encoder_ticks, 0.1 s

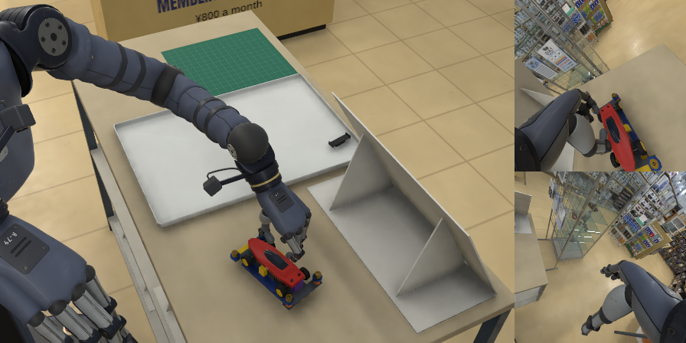R joints 112 52 -75 118 84 -97 64, 472 -189 468, 0 0 -100, 100 0 0, 96, tips 15 -12 123, 21 106 124, 4 106 125, -13 107 122, -28 104 102. L joints 19 45 -25 109 44 -66 10, 524 254 97, 0 0 -100, -93 38 0, 20, tips 17 -23 109, 16 -72 112, 6 -44 74, -10 -40 66, -22 -39 59. Torso joints 734. Base. Camera 789 -417 1010, -30 65 -70, 91 42 0
3327,2639,1197,3390,3001,940,2782,96,15,-12,123,21,106,124,4,106,125,-13,107,122,-28,104,102,2265,2565,1761,3285,2545,1296,2162,20,17,-23,109,16,-72,112,6,-44,74,-10,-40,66,-22,-39,59,734,0,0,2048

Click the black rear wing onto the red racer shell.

3326,2640,1197,3391,3001,940,2782,96,15,-12,123,21,106,124,4,106,125,-13,107,122,-28,104,102,2264,2565,1761,3285,2546,1296,2162,57,17,5,124,15,-102,124,6,-44,74,-10,-41,66,-21,-39,59,734,0,0,2048
